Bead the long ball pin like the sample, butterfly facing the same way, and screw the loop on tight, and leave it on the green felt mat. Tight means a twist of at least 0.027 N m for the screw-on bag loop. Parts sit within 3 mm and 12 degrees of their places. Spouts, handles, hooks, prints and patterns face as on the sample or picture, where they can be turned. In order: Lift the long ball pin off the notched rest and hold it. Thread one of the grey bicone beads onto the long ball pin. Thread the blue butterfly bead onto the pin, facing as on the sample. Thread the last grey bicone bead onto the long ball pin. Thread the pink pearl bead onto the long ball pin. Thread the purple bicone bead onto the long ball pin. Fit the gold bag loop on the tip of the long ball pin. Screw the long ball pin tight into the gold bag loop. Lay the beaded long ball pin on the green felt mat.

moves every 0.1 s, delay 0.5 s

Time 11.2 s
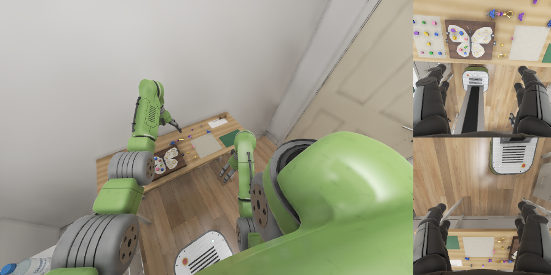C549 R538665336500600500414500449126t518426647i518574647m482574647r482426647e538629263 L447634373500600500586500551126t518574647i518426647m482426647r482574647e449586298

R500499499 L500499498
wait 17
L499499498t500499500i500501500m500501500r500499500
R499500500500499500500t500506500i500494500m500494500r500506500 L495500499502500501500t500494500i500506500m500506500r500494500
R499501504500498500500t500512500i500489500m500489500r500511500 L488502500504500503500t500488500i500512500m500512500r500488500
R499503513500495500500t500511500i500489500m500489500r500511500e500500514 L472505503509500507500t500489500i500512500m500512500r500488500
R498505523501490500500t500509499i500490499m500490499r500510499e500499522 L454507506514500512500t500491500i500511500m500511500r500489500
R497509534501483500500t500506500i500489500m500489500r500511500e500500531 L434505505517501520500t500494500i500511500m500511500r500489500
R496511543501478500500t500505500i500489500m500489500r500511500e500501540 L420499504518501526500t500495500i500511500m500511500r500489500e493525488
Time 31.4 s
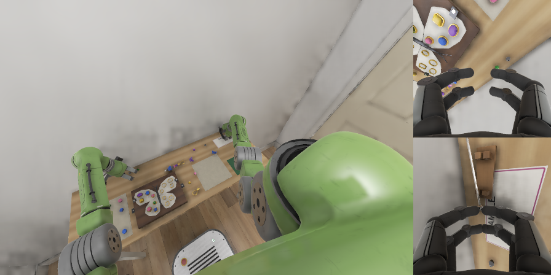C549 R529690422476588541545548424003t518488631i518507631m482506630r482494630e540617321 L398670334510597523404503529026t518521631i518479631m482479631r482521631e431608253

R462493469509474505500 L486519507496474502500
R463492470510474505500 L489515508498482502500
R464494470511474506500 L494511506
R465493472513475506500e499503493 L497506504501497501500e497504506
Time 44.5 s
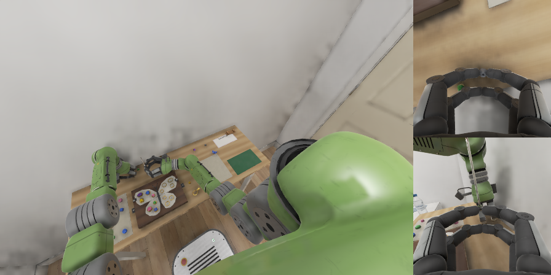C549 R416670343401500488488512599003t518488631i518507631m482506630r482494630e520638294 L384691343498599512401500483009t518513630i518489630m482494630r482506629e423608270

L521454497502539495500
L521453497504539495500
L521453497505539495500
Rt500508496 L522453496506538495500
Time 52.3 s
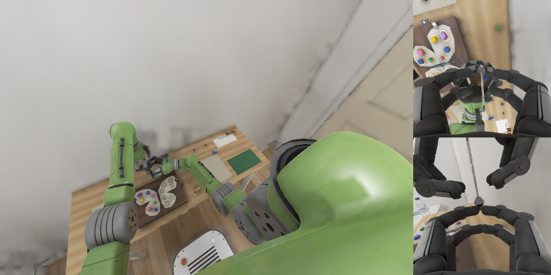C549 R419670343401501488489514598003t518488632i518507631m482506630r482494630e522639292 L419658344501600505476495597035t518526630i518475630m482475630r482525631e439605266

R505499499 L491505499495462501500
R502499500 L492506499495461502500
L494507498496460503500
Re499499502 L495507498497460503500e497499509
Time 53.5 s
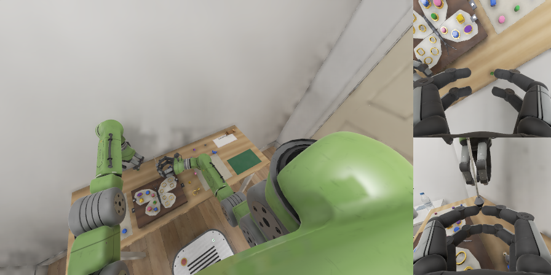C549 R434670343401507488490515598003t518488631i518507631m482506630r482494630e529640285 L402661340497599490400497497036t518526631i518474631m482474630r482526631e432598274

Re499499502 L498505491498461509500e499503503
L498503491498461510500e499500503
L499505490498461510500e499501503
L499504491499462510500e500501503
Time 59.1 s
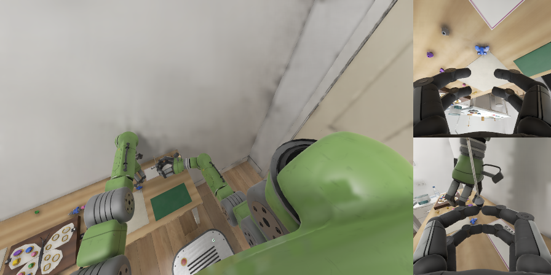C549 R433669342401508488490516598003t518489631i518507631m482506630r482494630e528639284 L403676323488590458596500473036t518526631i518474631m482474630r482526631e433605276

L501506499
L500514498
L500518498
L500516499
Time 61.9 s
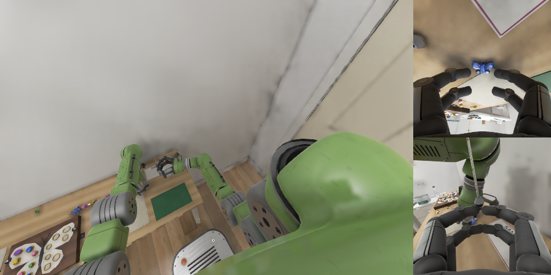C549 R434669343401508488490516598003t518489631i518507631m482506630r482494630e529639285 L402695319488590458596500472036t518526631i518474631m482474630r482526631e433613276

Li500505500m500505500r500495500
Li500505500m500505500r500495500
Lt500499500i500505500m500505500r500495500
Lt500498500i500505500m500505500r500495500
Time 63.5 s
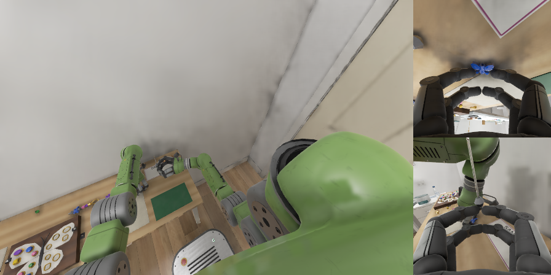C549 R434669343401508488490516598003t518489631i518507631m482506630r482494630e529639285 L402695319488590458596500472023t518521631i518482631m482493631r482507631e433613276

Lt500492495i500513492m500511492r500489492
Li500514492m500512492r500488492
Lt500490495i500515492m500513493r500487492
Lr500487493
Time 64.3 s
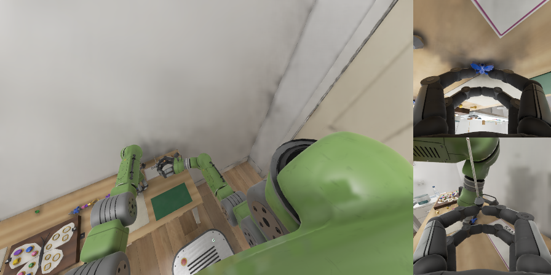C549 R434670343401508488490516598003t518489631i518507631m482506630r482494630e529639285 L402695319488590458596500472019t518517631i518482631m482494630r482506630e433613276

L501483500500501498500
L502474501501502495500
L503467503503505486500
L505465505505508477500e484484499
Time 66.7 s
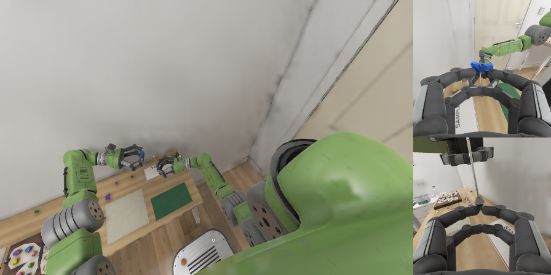C549 R434669343401508488490516598003t518489631i518507631m482506630r482494630e530638285 L429640342594526523524499403019t518516631i518482631m482494631r482506631e416607267

hold
hold
hold
hold
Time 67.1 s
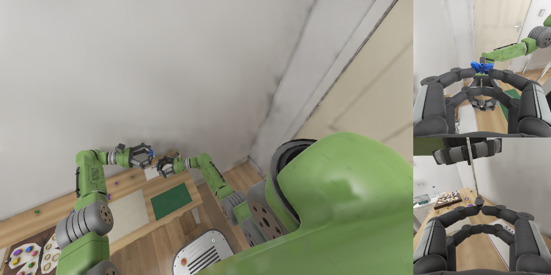C549 R434669343401508488490516598003t518489631i518507631m482506630r482494630e529638285 L436641344594525523524500403019t518516631i518482631m482494631r482506631e419610266

hold
hold
hold
hold
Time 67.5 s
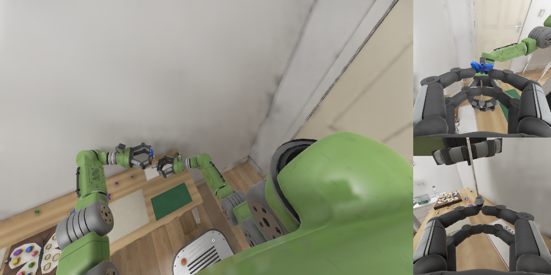C549 R434669343401508488490516598003t518489631i518507631m482506630r482494630e529638285 L436641343594525523524500403019t518516631i518482631m482494631r482506631e420610267

hold
L500500499
L499502499
L498503499
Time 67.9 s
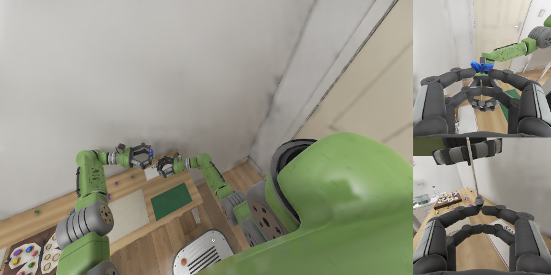C549 R434669343401508488490516598003t518489631i518507631m482506630r482494630e529638285 L436641343594525523524500403019t518516631i518482631m482494631r482506631e420610266

L498502499
L498502499
L499503499
L500503499
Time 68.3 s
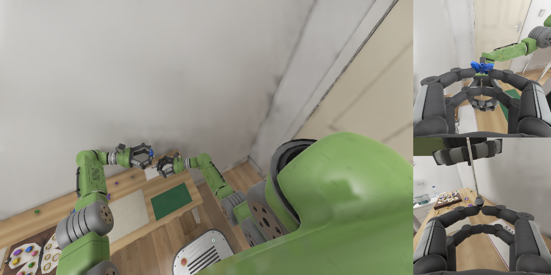C549 R434669343401508488490516598003t518489631i518507631m482506630r482494630e529638285 L435642344594525523524500403019t518516631i518482631m482494631r482506631e419610267

L501502499
L502502499
L503502499
L504503500
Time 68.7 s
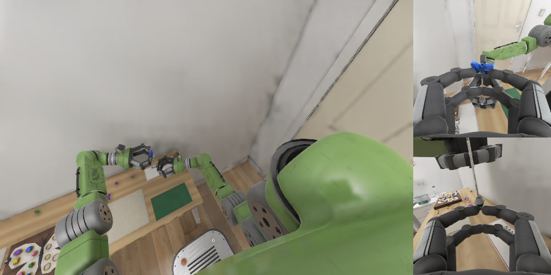C549 R434669343401508488490516598003t518489631i518507631m482506630r482494630e529638285 L434643344594525523524499403019t518516631i518482631m482494631r482506631e418610267

L504503500t501491496i499515492
L502502499499500503500i499515492
L500500498498500508500i499516491
L499499498497500512500t500491495i499515492
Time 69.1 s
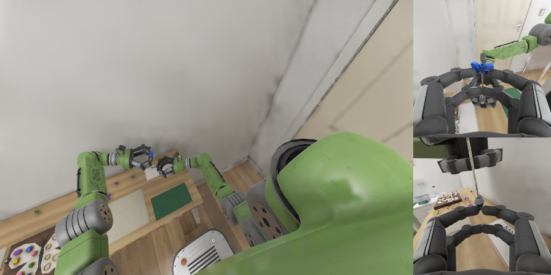C549 R434669343401508488490516598003t518489631i518507631m482506630r482494630e529638285 L435644344594525523524500403019t518516631i518482631m482494631r482506631e419610267

L499499498496500515500
L499500498496500514500
L499501499497500510500
L499504499498500505500
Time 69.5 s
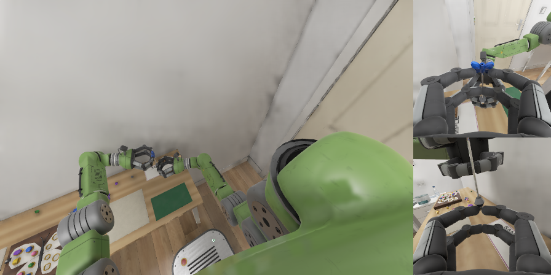C549 R434669343401508488490516598003t518489631i518507631m482506630r482494630e529638285 L435646344593530522524499403018t519517632i518483631m482494631r482506631e420611267

L500507499
L500511498
L500514498
L500517498
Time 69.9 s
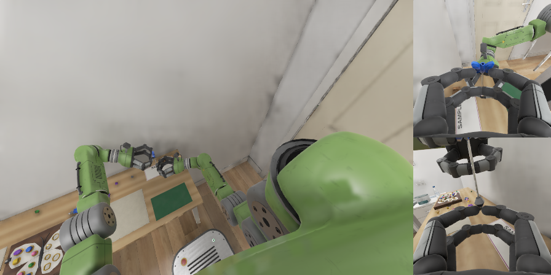C549 R434669343401508488490516598003t518489631i518507631m482506630r482494630e529638285 L434647344586547521524498403018t519517632i518483631m482494631r482506631e422610266

L500519498
L500515498
L500510499500500501500
L501507499
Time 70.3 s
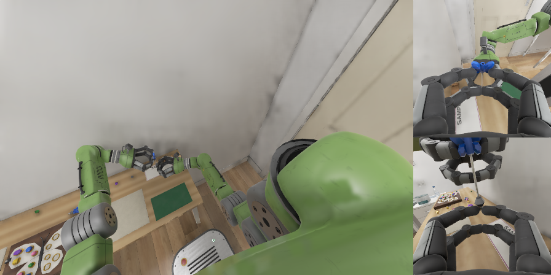C549 R434669343401508488490516598003t518489631i518507631m482506630r482494630e529638285 L434651343585548520524498403018t519517632i518483631m482494631r482506631e422611266

L501505499
hold
L501500499
L501500499
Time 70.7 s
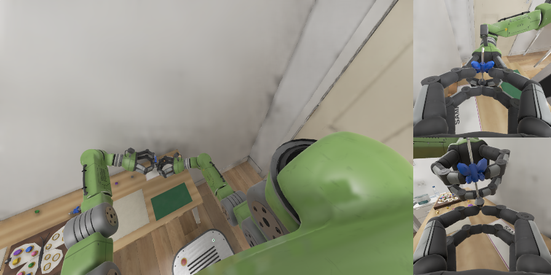C549 R434669343401508488490516598003t518489631i518507631m482506630r482494630e529638285 L434658343585548520524498403018t519517632i518483631m482494631r482506631e422613266

hold
Lt500492495i500511495m500510494r500490494
Lt500497498i500504498m500504498r500496498
Lt500501500i500499500m500499500r500501500
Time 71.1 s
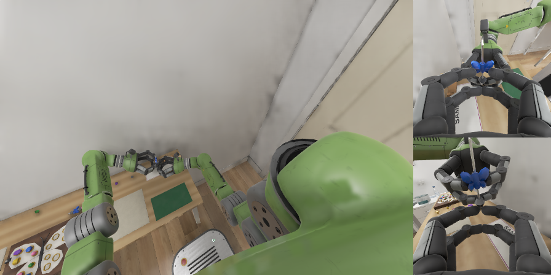C549 R434669343401508488490516598003t518489631i518507631m482506630r482494630e529638285 L434659343585549520524498403018t519517632i518483631m482494631r482506631e422614267

Lt500502500
Lt500503500i500497500m500498500r500502500
Lt500503500i500497500m500498500r500502500
Lt500505500i500493500m500489500r500510500
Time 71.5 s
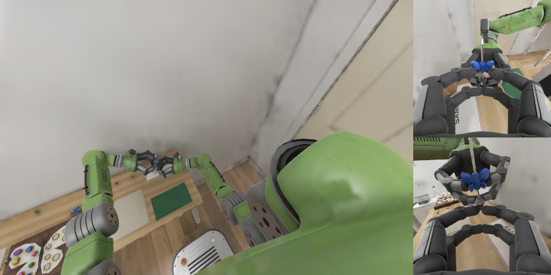C549 R434669343401508488490516598003t518489631i518507631m482506630r482494630e529638285 L434659343585549520524498403018t519517632i518483631m482494631r482506631e422614267

Lt500509500i500489500m500483500r500517500
Lt500511500i500487503m500481500r500519500
Lt500506500i500492501
Li500497499r500507499
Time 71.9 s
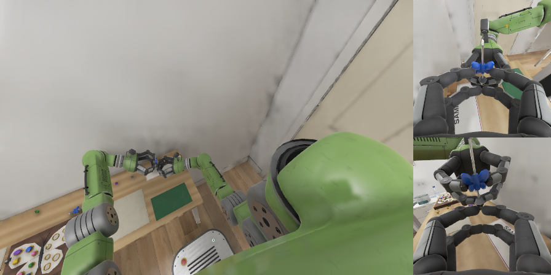C549 R434669343401508488490516598003t518489631i518507631m482506630r482494630e529638285 L434659343585549520524498403023t519520632i518480631m482492631r482508631e422614267

Lt500499500i500502498
Lt500499499i500503499
hold
hold
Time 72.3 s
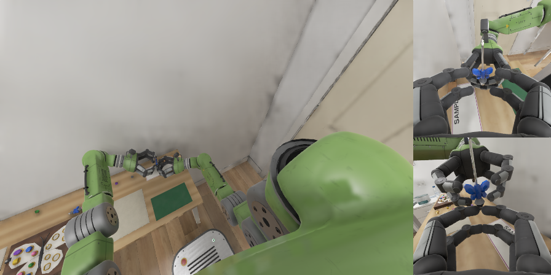C549 R434669343401508488490516598003t518489631i518507631m482506630r482494630e529638285 L434659343585549520524498403046t519530632i518468633m482473631r482526631e422614267

L500499498
hold
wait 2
L499498499t500495500i500505500m500505500r500495501
L495496498r500495501
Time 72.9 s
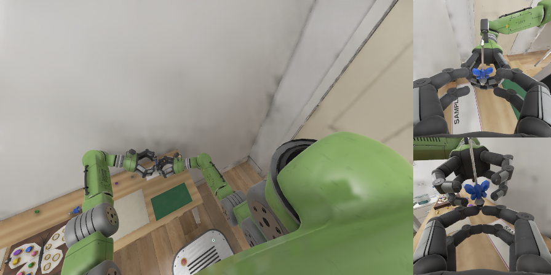C549 R434669343401508488490516598003t518489631i518507631m482506630r482494630e529638285 L434659343585549520524498403043t519529631i518471631m482471631r482529630e422614267

L485492496i500505500m500506500r500495500
L475489494502501501500t500497500i500505500m500505500r500495500
L467494495509505509500
L465502498517511518500t500498500r500498500
Ri500486491 L467508500521515524500t500501499i500502499m500502499r500498499
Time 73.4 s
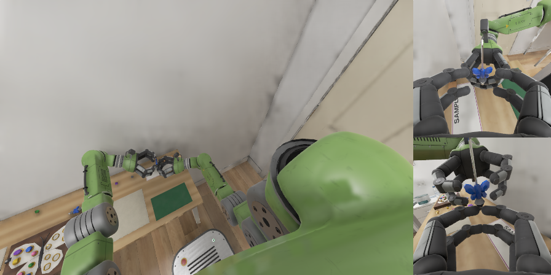C549 R434669343401508488490516598003t518489631i518507631m482506630r482494630e529638285 L433659343585549520524498403036t519526631i518474631m482474631r482526631e421613267

L471511502522518527500t500498498i500506497m500506497r500494497
L475513503522520528500t499500500i500501500m500501500r500499500
L478513503520523528500t500498501i500498501m500499501r500502501
L480513503518524528500t500499501m500497501r500503501
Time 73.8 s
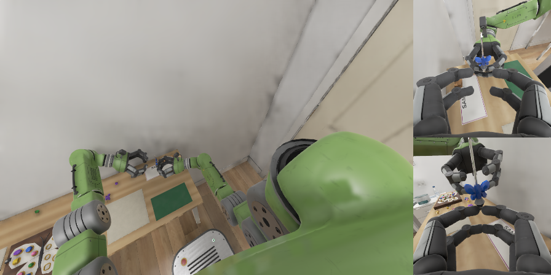C549 R434669343401508488490516598003t518489631i518507631m482506630r482494630e529638285 L420658341580556520516512402028t519523631i518479631m482479631r482521631e416610267

L481512503516525528500
L482512502513527527500
L483513502511528528500
L484514502509529527500
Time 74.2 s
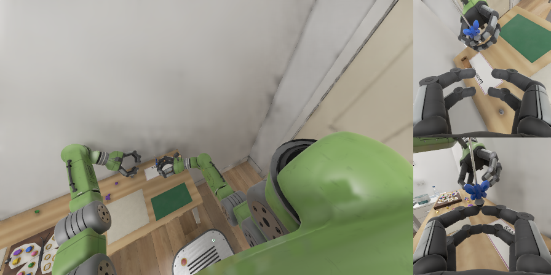C549 R434669343401508488490516598003t518489631i518507631m482506630r482494630e529638285 L408664343560577521478541411025t518522630i518481630m482481630r482519630e416614267

L484516502507530527500
L483517502504529526500
L483520501502527524500
L487521501501521519500
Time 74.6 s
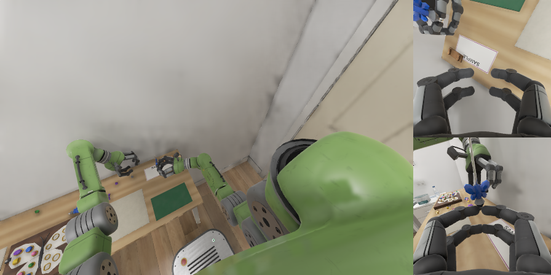C549 R434669343401508488490516598003t518489631i518507631m482506630r482494630e529638285 L399669344535592519433539437026t519521631i518479631m482479630r482521630e420618268

L491521501500514513500
L496516501500507507500
L499509500
hold
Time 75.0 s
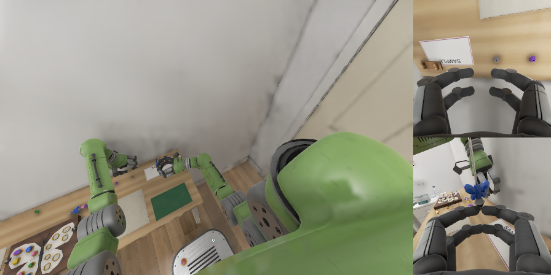C549 R434669343401508488490516598003t518489631i518507631m482506630r482494630e529638285 L391677345508598516404512473026t519521631i518479631m482479630r482521630e424622268

L501501499500500500500
hold
L501499499
hold
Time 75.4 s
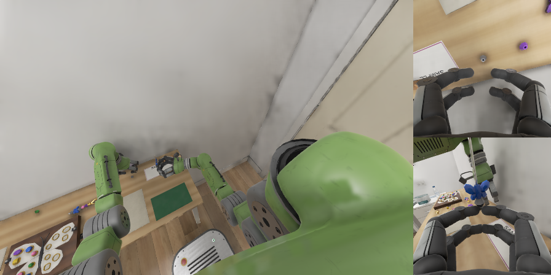C549 R434669343401508488490516598003t518489631i518507631m482506630r482494630e529638285 L388684346498599516401500487026t519521631i518479631m482479630r482521630e426624267

hold
hold
L500501498
L500503498
L501508497
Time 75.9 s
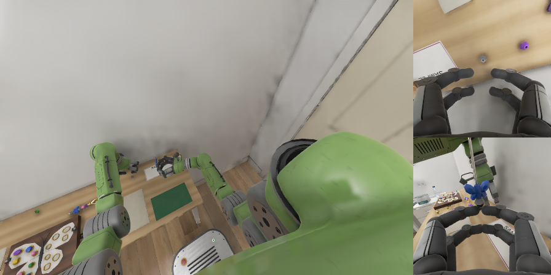C549 R434669343401508488490516598003t518489631i518507631m482506630r482494630e529638285 L388684346498599516401500487026t519521631i518479631m482479630r482521630e426624268

L501512497
L500517497
L499518498
L500517499
L501515500
L501510501
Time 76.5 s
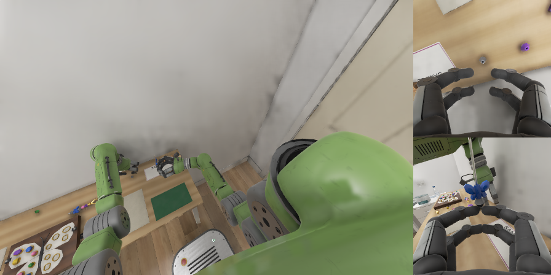C549 R434669343401508488490516598003t518489631i518507631m482506630r482494630e529638285 L388687345498599516401500487026t519521631i518479631m482479630r482521630e426624267

L501505501
hold
hold
L500499498
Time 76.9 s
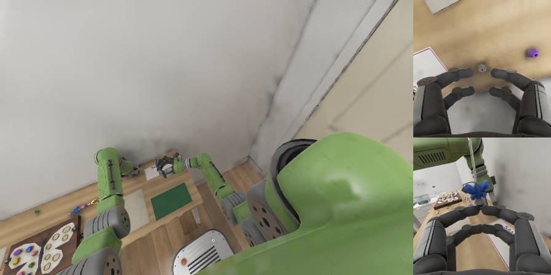C549 R434669343401508488490516598003t518489631i518507631m482506630r482494630e529638285 L388694345498599516401500487026t519521631i518479631m482479630r482521630e426624267

Lt500494500i500505500m500505500r500495500
hold
Lt500495500i500505500m500505500r500495500
Lt500497500i500505500m500505500r500495500
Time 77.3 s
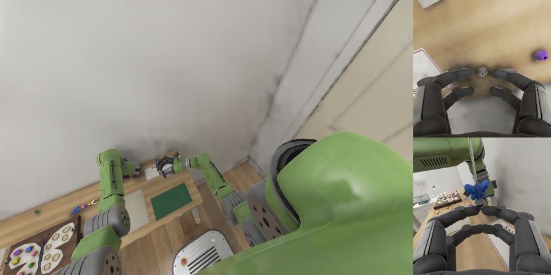C549 R434669343401508488490516598003t518489631i518507631m482506630r482494630e529638285 L388696345498599516401500487026t519521631i518479631m482479630r482521630e426624268

Li500505500m500505500r500495500
Lt500498500i500505500m500505500r500495500
Lt500502500i500500499m500505500r500495500
Li500499499m500505500r500495500
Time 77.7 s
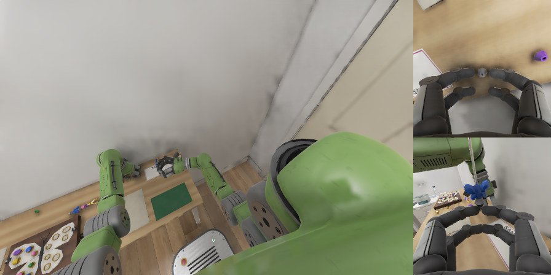C549 R434669343401508488490516598003t518489631i518507631m482506630r482494630e529638285 L388696345498599516401500487017t519516631i518483631m482483630r482517630e426624268

Lm500505500r500495500
Lm500505500r500495500
Lt500497499i500503499m500502499r500498499
Lt500493497i500509496m500506495r500494495
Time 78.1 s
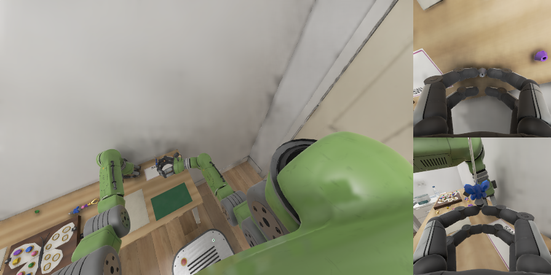C549 R434669343401508488490516598003t518489631i518507631m482506630r482494630e529638285 L388696345498599516401500487012t519514631i518486631m482488630r482511631e426624268

Lt500494500i500504501m500503500r500497500
Lt500498500i500501500m500503499r500497499
Lt500497498i500505497m500506497r500494497
Lt500498498m500506496r500494496
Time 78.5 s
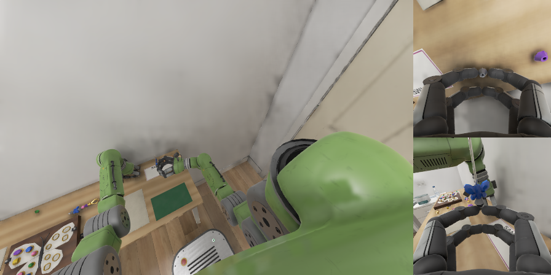C549 R434669343401508488490516598003t518489631i518507631m482506630r482494630e529638285 L388697345498599516401500487015t519516631i518485630m482493631r482507631e426624268

Lt500496499i500507497m500507497r500493497
Lt500495499i500507497m500508497r500492497
hold
Lt500495497i500509495m500509494r500491494
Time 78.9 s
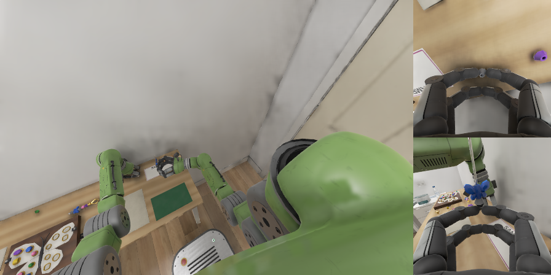C549 R434669343401508488490516598003t518489631i518507631m482506630r482494630e529638285 L388696345498599516401500487010t519513631i518487631m482494631r482506631e426624268

hold
L501499499t500494497i500511494m500511493r500489493
L501496499
L501489499t500493497i500513493m500512493r500488493
L502479500500501500500t500493496i500513492m500513492r500487492
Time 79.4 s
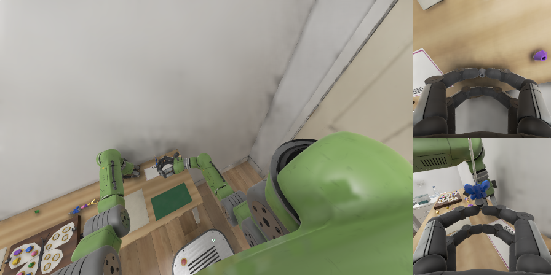C549 R434669343401508488490516598003t518489631i518507631m482506630r482494630e529638285 L388696345498599516401500487009t519512631i518487631m482494631r482506631e426624268

L508468500500507500500
L517459500499516499500
L524456499499523498500
L527455499499529498500
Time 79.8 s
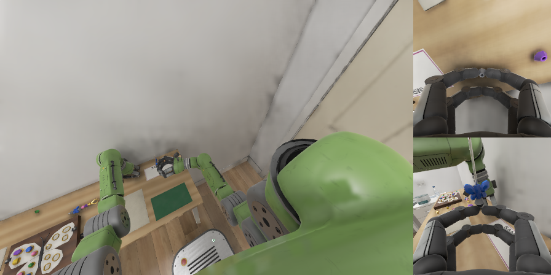C549 R434669343401508488490516598003t518489631i518507631m482506630r482494630e529638285 L388696345498599516401500487009t519512630i518487631m482494631r482506631e426624267

L528457499499532497500
L528458499500533497500
L528459498501534496500
Ri500486490 L528460497501534496500e501488509
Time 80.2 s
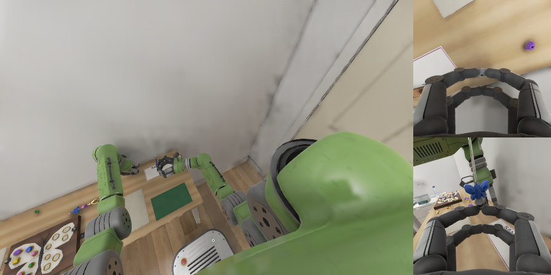C549 R434669343401508488490516598003t518489631i518507631m482506630r482494630e529638285 L393682345501599516400501501009t519512630i518487631m482494631r482506631e428624267

L527459496502534496500i500514491e501486510
Re499499502 L527459496503534496500e502479508
L529458497504533495500
L531458496505532495500
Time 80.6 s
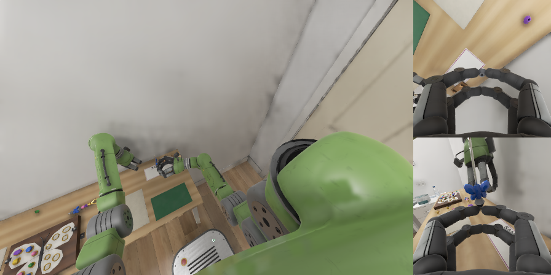C549 R434669343401508488490516598003t518489631i518507631m482506630r482494630e529638285 L404665345510599513410503544009t519512630i518487631m482494631r482506631e429621269

L536462497505529495500
L542469499505525496500
L542482502503517497500
Re499501501 L536494504501508498500e514491502
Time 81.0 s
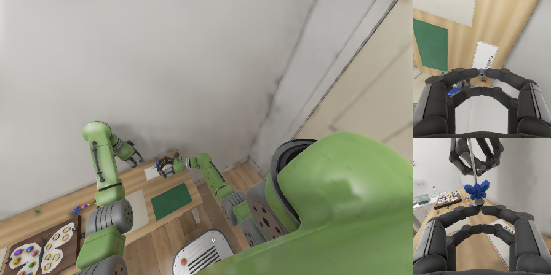C549 R434670343401508488490516598003t518489631i518507631m482506630r482494630e529639285 L415650344520597510441504580009t519512630i518487631m482494631r482506631e431615271

Re499502501 L527501504e510495501
L515502503e506498500
Re500501501 L506501500e502499500
hold
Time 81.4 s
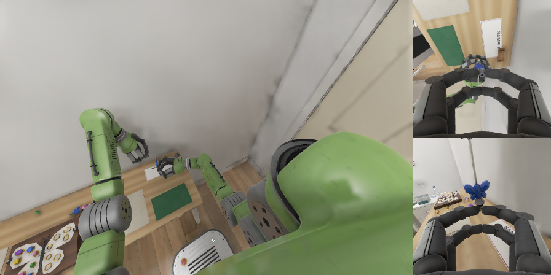C549 R434670343401508488490516598003t518489631i518507631m482506630r482494630e529640285 L431636344529595507475500597009t519512630i518487631m482494631r482506631e436604271

hold
L500498499
hold
hold
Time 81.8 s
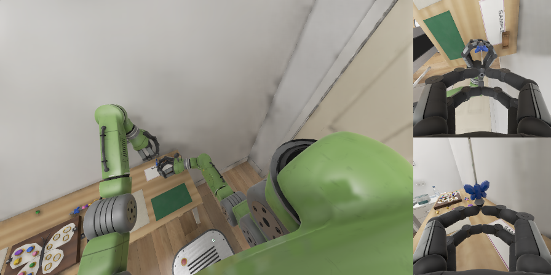C549 R433670343401508488490516598003t518489631i518507631m482506630r482494630e529640285 L440636345530595506479500598009t519512630i518487631m482494631r482506631e439602271

hold
hold
hold
hold
